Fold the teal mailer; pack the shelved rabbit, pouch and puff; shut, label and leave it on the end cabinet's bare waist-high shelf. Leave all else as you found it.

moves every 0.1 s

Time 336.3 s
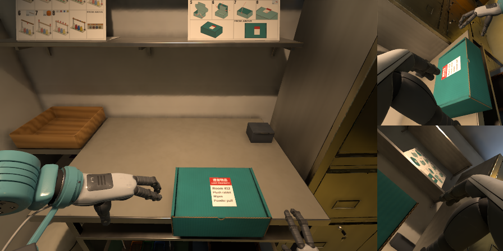C532 R572631318501532595500405532096t515488623i521603625m504607626e620593239 L471590309512597523409520463096t516512623i521394624m504393625e375552265 E500532

L502483482498517509500
L502483482498516509500
L503483482498516510500
L503485484498515509500
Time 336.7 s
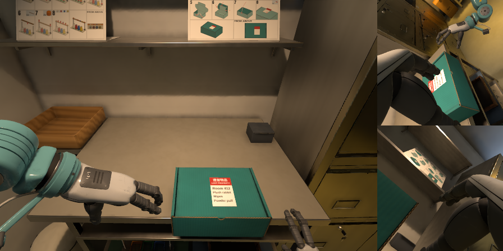C532 R572631318501532595500405532096t515488623i521603625m504607626e620593239 L472582301504598519401506486096t516512623i521394624m504393625e378547270 E500532

L502488488498512507500
L501492492498507504500
L500497496499503502500
hold
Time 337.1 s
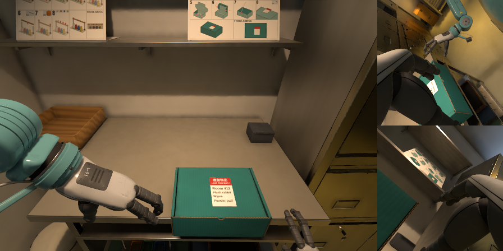C532 R572631318501532595500405532096t515488623i521603625m504607626e620593239 L472579297499599517400499498096t516512623i521394624m504393625e380544273 E500532

hold
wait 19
Rt500498499i500506498m500501499
Rt500491496i500514494m500506496
Rt500483491i500521488m500511492
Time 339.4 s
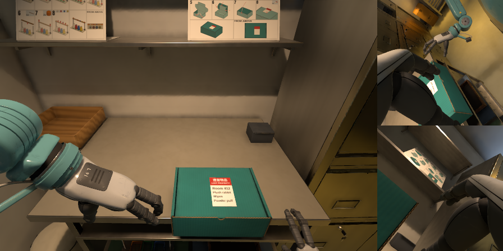C532 R572631318501532595500405532096t516485622i521608623m504608624e620593239 L472579297499599517400499498096t516512623i521394624m504393625e381545273 E500532

Rt501479486i500521485m500519487
Rt499484487m500514489
Ri500508492m500512491
Rt499497496i500504495m500507495
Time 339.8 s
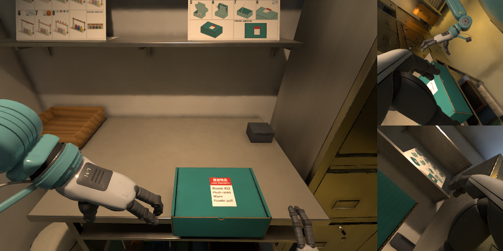C532 R572631318501532595500405532096t515465609i521627610m504625612e620593239 L472579297499599517400499498096t516512623i521394624m504393625e381545273 E500532

hold
R499500500
R490505500504500500500
R478510501510500500500
